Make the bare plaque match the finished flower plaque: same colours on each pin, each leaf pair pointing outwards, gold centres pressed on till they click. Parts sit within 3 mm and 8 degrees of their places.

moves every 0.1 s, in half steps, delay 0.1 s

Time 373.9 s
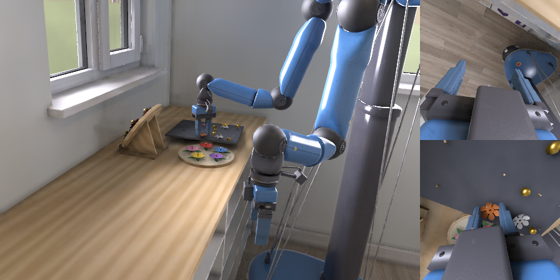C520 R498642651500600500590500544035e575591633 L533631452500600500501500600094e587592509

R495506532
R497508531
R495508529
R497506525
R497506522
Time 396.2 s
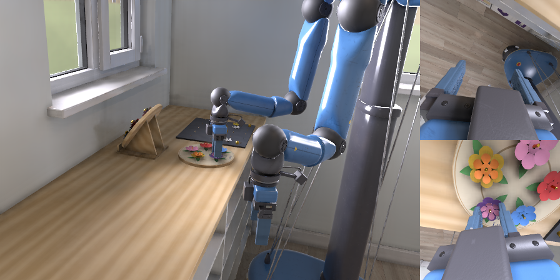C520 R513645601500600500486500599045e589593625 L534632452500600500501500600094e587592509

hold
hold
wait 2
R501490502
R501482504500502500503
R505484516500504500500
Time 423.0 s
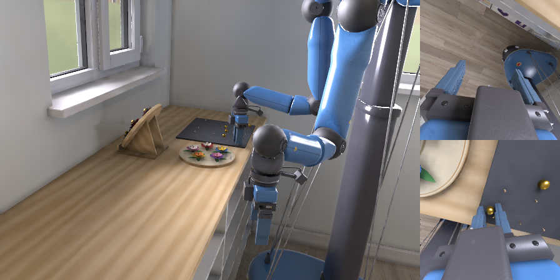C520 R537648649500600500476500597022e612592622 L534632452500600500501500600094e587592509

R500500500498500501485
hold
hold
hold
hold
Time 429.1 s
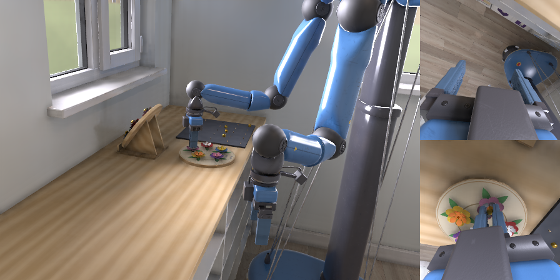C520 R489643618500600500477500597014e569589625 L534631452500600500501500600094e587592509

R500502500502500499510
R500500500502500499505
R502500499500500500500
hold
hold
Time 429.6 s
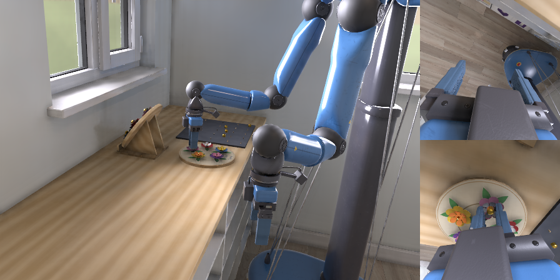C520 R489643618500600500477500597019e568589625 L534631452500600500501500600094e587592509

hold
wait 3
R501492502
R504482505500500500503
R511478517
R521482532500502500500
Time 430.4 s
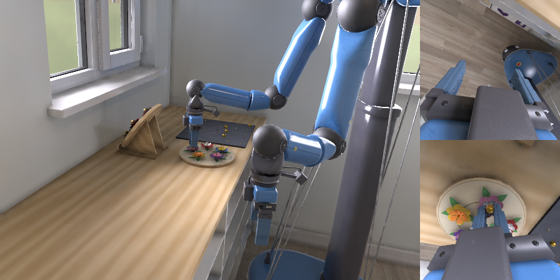C520 R489641619500600500477500597019e569589625 L534632452500600500501500600094e587592509

R536490555500504500500
R551498577500506500500
R566500599500508500500
R574500612500510500500
R576500618502510499500
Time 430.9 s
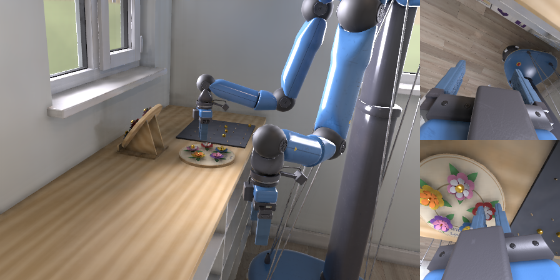C520 R503639639500600499483500598022e583592630 L534632452500600500501500600094e587592509

R577500615502508499500
R568500604502508499500
R557502588502506499500
R541510564502504499500
R528518544502504499500
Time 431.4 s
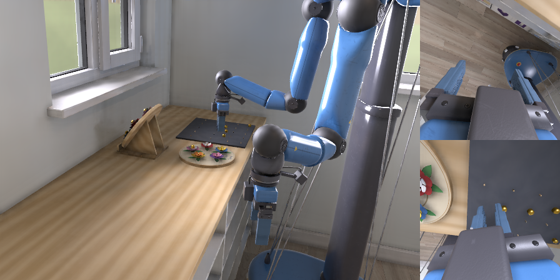C520 R521639666500600499490501599022e591593631 L534632452500600500501500600094e587592509

R514522524
R503518508
R500510500
hold
hold
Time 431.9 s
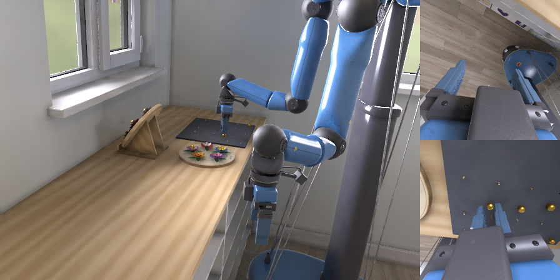C520 R523644671500600500491500600022e592593631 L534632452500600500501500600094e587592509

hold
hold
R501512502
R501524502
R503522500
R500512500
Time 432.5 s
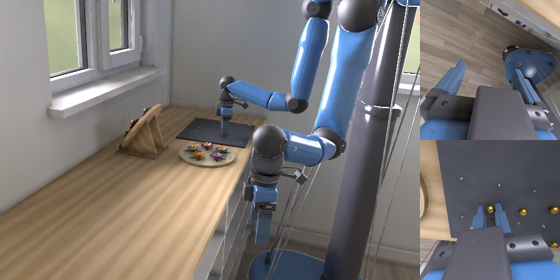C520 R523647671500600500491500600022e592593631 L534632452500600500501500600094e587592509

R500506500
hold
hold
R500500500500500500486
hold
hold
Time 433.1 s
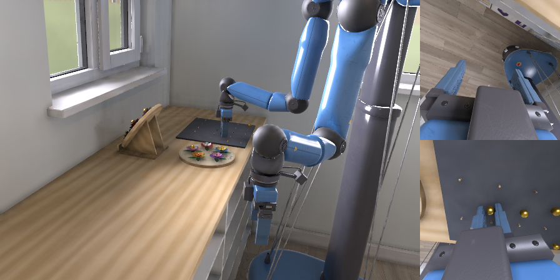C520 R523648671500600500491500600015e592593631 L534632452500600500501500600094e587592509

hold
hold
hold
R500490500
R499478496
R495464484500498500500
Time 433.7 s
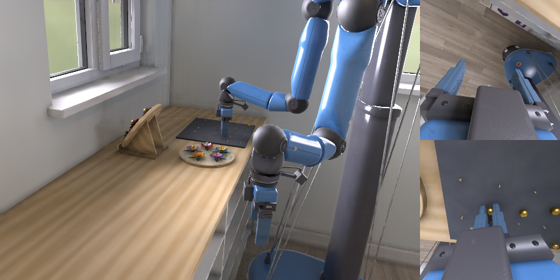C520 R523646670500600500491500600014e592593631 L534632452500600500501500600094e587592509

R487456467500494500500
R478460443500492500500
R469472422500488500500
R460486402500486500500
R452494388498484501500
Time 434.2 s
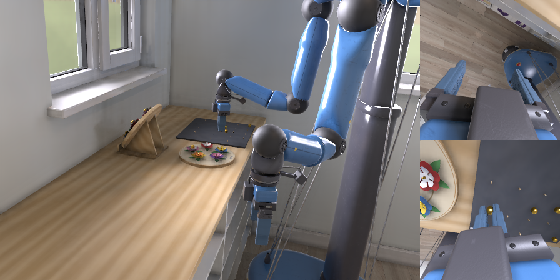C520 R516637653500600501482499598014e591593629 L534632452500600500501500600094e587592509

R451500381497484500500
R450500379497482500500
R450500379498482501500
R451500381498484501500
R454500388497484500500
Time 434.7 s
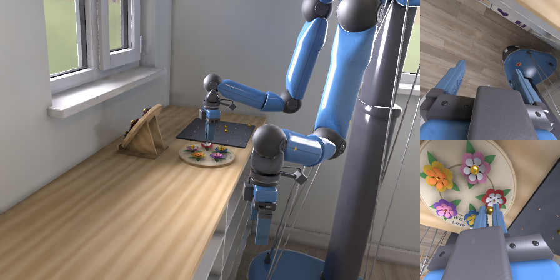C520 R503637620500600501467499594014e581592626 L534632452500600500501500600094e587592509

R459500400497486500500
R468500421498488501500
R475500443498492501500
R485498468498496501500
R493498485
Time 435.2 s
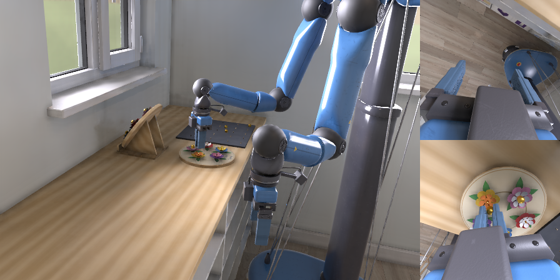C520 R495637601500600500458500591014e572589621 L534632452500600500501500600094e587592509

hold
hold
hold
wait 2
R500508500
R500516503
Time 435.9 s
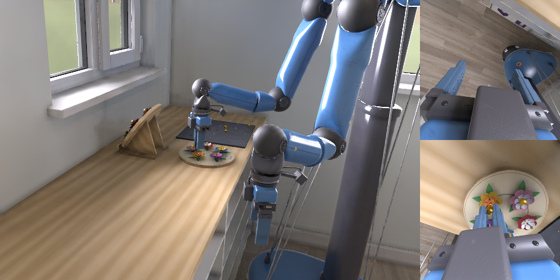C520 R495638600500600500458500591014e572589621 L534632452500600500501500600094e587592509

R500518503
R500516500
R500514500
R500510500
R500508500
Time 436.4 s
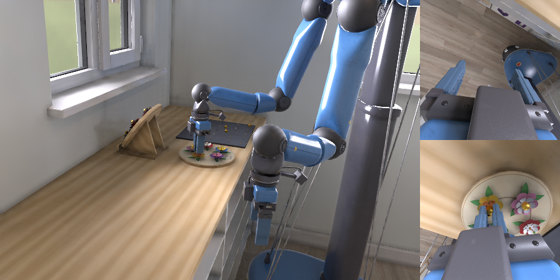C520 R495642601500600500458500591014e572590621 L534632452500600500501500600094e587592509

R500508500
hold
R500502500
hold
hold
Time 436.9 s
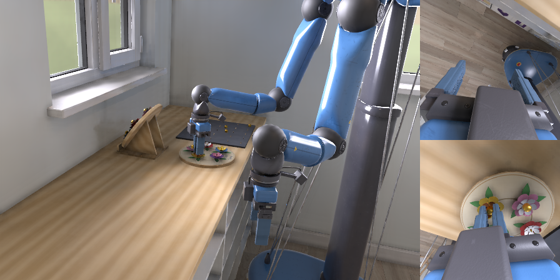C520 R495643601500600500458500591014e572590621 L534632452500600500501500600094e587592509

R500506500
R500512500
R501516502
R501522502
hold
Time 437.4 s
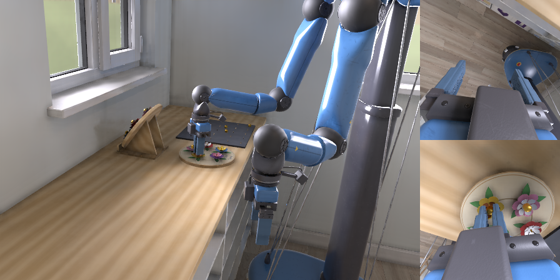C520 R495644601499600500458500591014e572589621 L534631452500600500501500600094e587592509

hold
R501512502
R501504502
R500498500
R500494500
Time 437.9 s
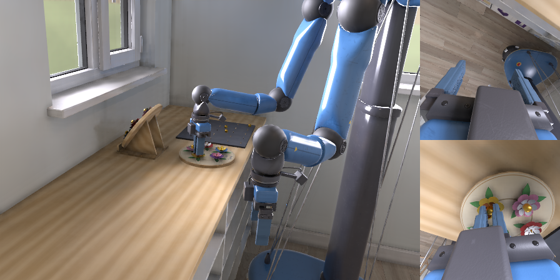C520 R495644601500600500458500591014e572590621 L533632452500600500501500600094e587592509

R500492500
hold
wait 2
R500498500
hold
hold
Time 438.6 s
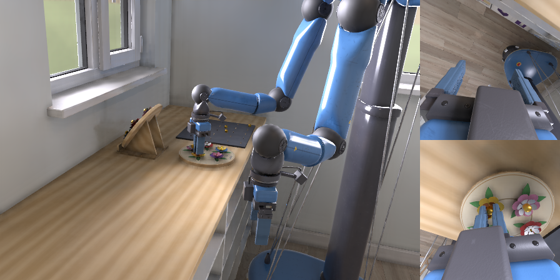C520 R495643601500600500458500591014e572590621 L533632452500600500501500600094e587592509

R500500500
R500502500502500499510
R500502500502500499505
hold
hold
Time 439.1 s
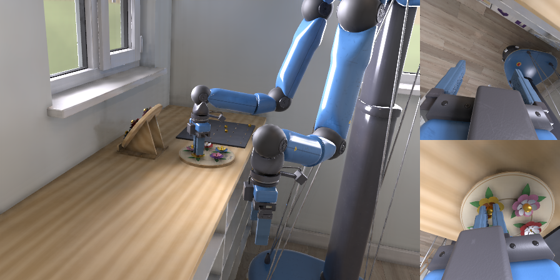C520 R495644601500600500458500591014e572589621 L534632452500600500501500600094e587592509

hold
hold
hold
hold
R501492502
R504482505500500500504
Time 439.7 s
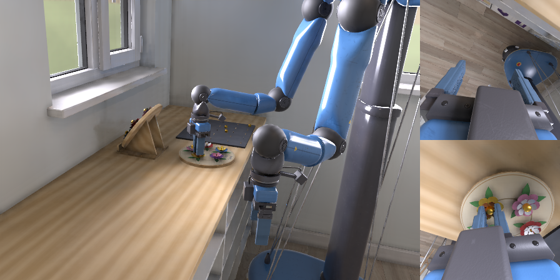C520 R495643601500600501458500591019e572589621 L534632452500600500501500600094e587592509

R508480517
R513482536
R524490563500502500500
R533496586500504500500
R540500608500506500500
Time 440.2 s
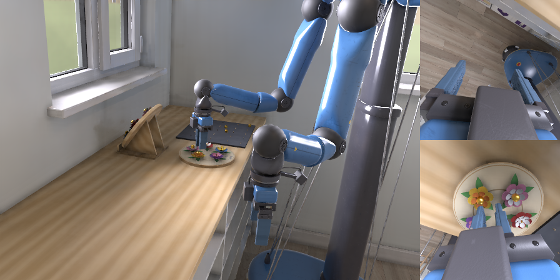C520 R499639611500600500459500591023e578591625 L534632452500600500501500600094e587592509

R546500625500506500500
R549500629500506500500
R551500631502506499500
R549500632502506499500
R549500632502506499500
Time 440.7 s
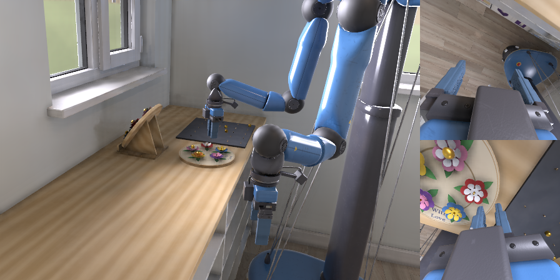C520 R511639645500600499464501593023e589593630 L534632452500600500501500600094e587592509

R549502632502506499500
R548500631503506500500
R542500617503506500500
R536502597
R526510571502504499500
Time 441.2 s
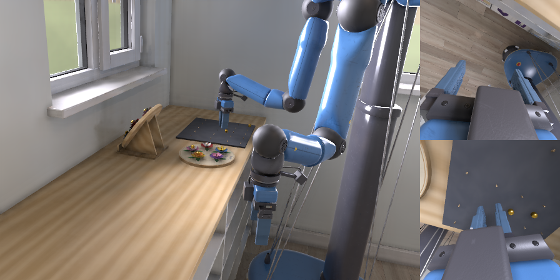C520 R524639679499600499469501595023e588593635 L534631452500600500501500600094e587592509

R517518548
R507520525
R502516509
R500510503
hold
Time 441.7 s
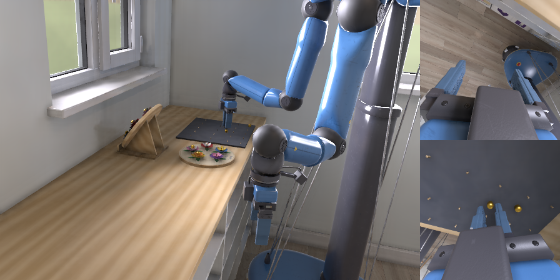C520 R527644688500600499470501596023e587592636 L534632452500600500501500600094e587592509

hold
hold
hold
R499512498
R499522498
R502520499
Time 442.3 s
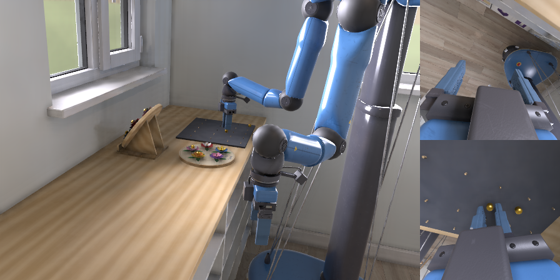C520 R527646688500600500470500596023e587592636 L534632452500600500501500600094e587592509

R500512500
R500506500
R500502500
hold
R500500500500500500485
hold
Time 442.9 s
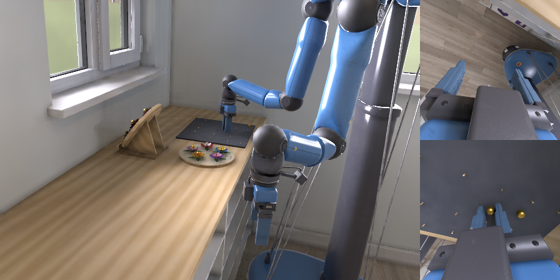C520 R527648688500600500470500596023e588593636 L534632452500600500501500600094e587592509

hold
hold
hold
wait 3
R500490500
R500478497
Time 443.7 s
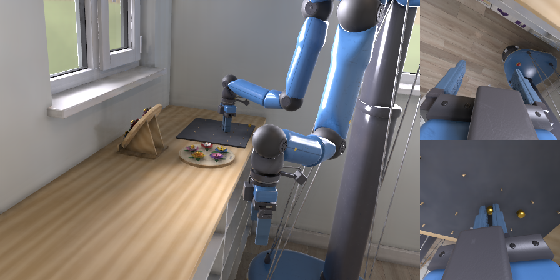C520 R527648688500600500470500596014e588593636 L534632452500600500501500600094e587592509

R498464484500498500500
R495456465500496500500
R491460441500494500500
R488472418500490500500
R483484396500488500500
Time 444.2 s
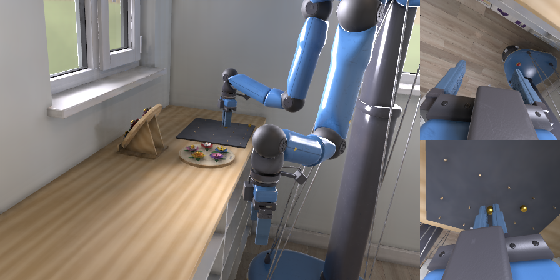C520 R525638678500600500467499594014e591593632 L534632452500600500501500600094e587592509

R481496383499486498500
R480500375497486500500
R480500375498486501500
R480502375498486501500
R479502374497486500500
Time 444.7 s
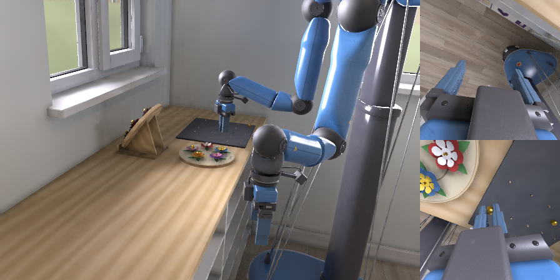C520 R520637646500600501455499589014e597594628 L534632452500600500501500600094e587592509

R479500374497486500500
R480500375497486500500
R481500383497486500500
R481500395497488500500
R485500417498490501500
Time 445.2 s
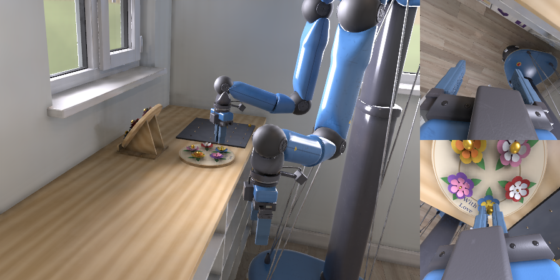C520 R515637613500600501443499583014e591593626 L534632452500600500501500600094e587592509

R491500441498492501500
R494500467
R496500485
hold
hold
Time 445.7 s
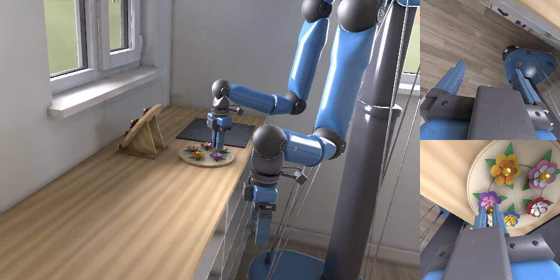C520 R513637601500600500440500580014e588593624 L534632452500600500501500600094e587592509

R500500500
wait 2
R500508500
R500516500
R500518500
R500516500
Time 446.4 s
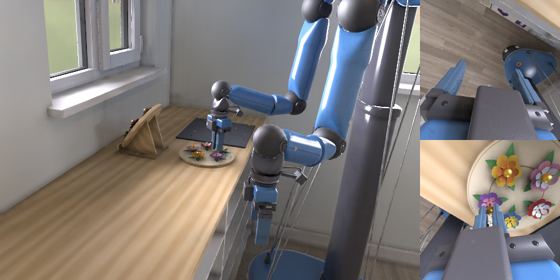C520 R513639601500600500440500580014e589593624 L534632452500600500501500600094e587592509

R500514500
R500510500
R502508499
R500508500
R500506500
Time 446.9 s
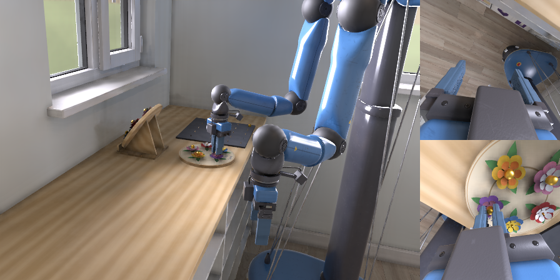C520 R513643601500600500440500580014e589593625 L534632452500600500501500600094e587592509

hold
hold
R500506500
R500512500
R500518500
R500522500
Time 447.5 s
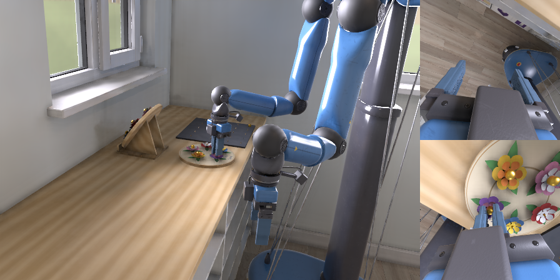C520 R513643601499600500440499580014e589593625 L534631452500600500501500600094e587592509

hold
hold
R501512502
R501504502
R500498500
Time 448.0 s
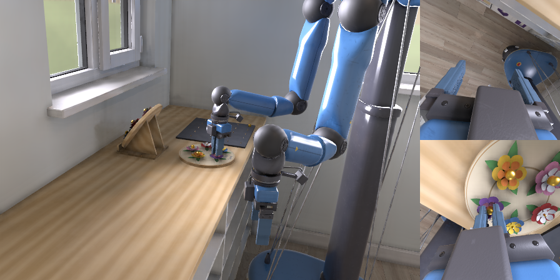C520 R513643601499600500440500580014e589593625 L534632452500600500501500600094e587592509

R500494500
hold
hold
hold
R500496500
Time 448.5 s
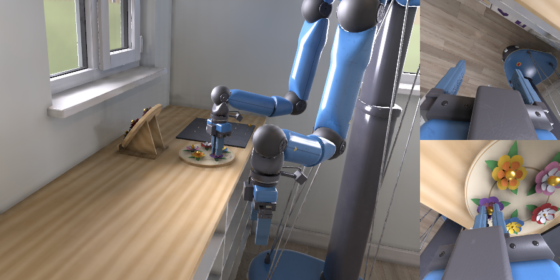C520 R513643601500600500440500580014e589593625 L534631452500600500501500600094e587592509

hold
hold
hold
R502502499
R502504499500500500510
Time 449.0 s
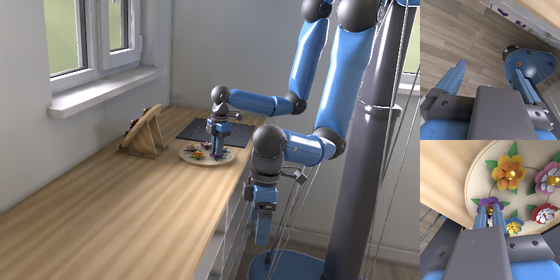C520 R513643601500600500440500580014e589593625 L534631452500600500501500600094e587592509

R500502500502500499505
hold
hold
hold
R501500502
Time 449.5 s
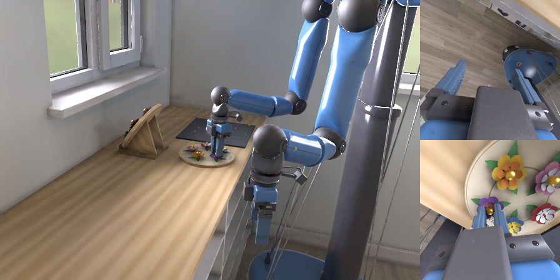C520 R513643601500600501440499580019e589593624 L534632452500600500501500600094e587592509

hold
hold
R500498500
R500490500
R501482504498500501504
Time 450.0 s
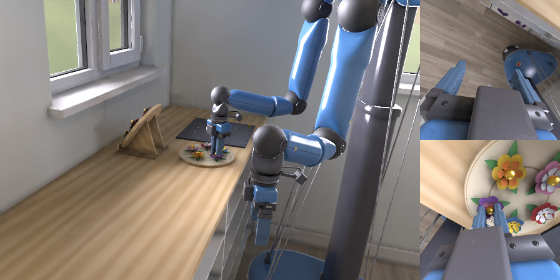C520 R513642601500600501440500580019e589593624 L534632452500600500501500600094e587592509

R504480517500502500500
R506484536500504500500
R509492562500508500500
R513498587500512500500
R516500610500516500500
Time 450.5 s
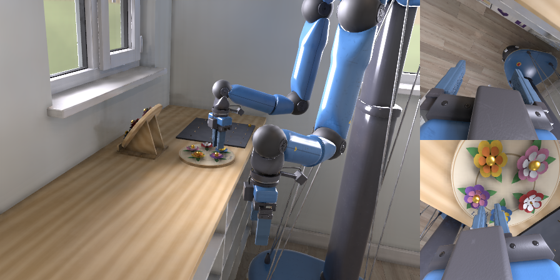C520 R515639614500600500445500583019e593593627 L534632452500600500501500600094e587592509

R518500626500518500500
R521500632502518499500
R519500633502518499500
R519500633502518499500
R520500635503518500500
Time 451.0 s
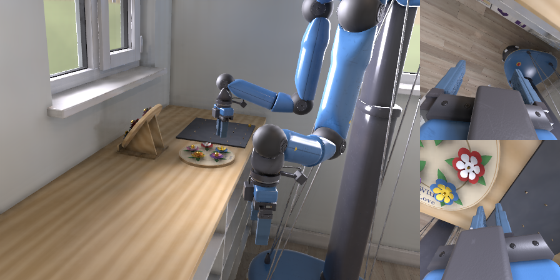C520 R520639650500600499460501592023e595593628 L534632452500600500501500600094e587592509

R519500636503518500500
R519500636503518500500
R519498636503518500500
R518498632502518499500
R517500617502516499500
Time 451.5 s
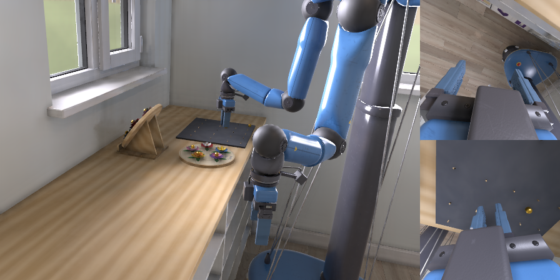C520 R525639686500600499476501597023e586592637 L534632452500600500501500600094e587592509

R513500600503514498500
R510508574503510498500
R506516549503506500500
R503520523501504502500
R501516507
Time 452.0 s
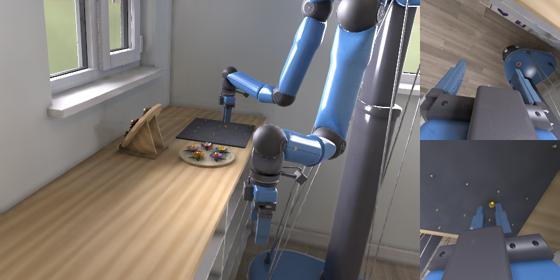C520 R528642704500600499484501599023e582590645 L534631452500600500501500600094e587592509

R498508501
hold
R500500500
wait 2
R500512500
R500524500
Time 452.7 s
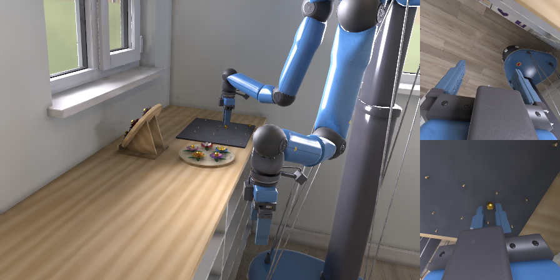C520 R527644704500600500484500599023e582590645 L534632452500600500501500600094e587592509

R500522500
R500514500
hold
hold
R500500500500500500485
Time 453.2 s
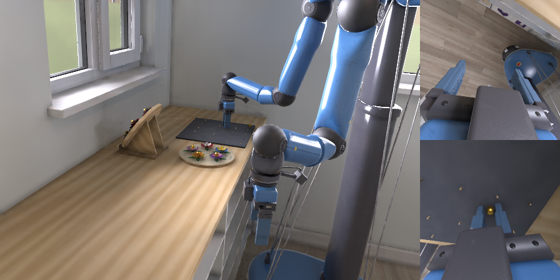C520 R527648704500600500484500599023e582590645 L534632452500600500501500600094e587592509

hold
hold
hold
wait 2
R500490500
R500478497
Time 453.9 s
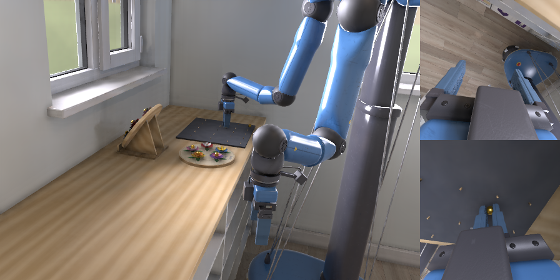C520 R527648704500600500484500599014e582590645 L534632452500600500501500600094e587592509

R499464483500502500500
R498456466500504500500
R495460443500506500500
R490470421499510498500
R489486399499512498500
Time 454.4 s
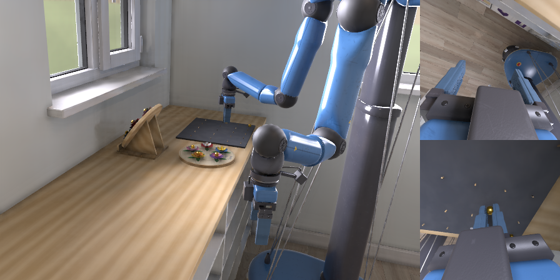C520 R526638694500600500488500599014e585592639 L534631452500600500501500600094e587592509

R487496385500512500500
R487500378498514501500
R486500376498514501500
R486500376497514500500
R486502376497516500500
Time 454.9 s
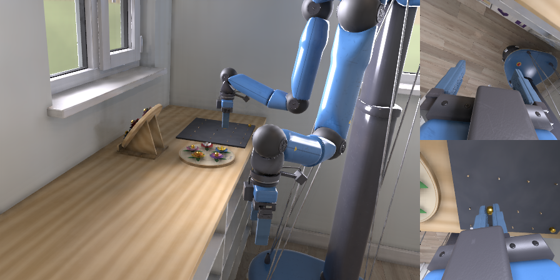C520 R523637662500600501501499600014e595593629 L534632452500600500501500600094e587592509

R487502378497516500500
R485500379498514501500
R487500385498512501500
R489500396497512500500
R491500418497510500500
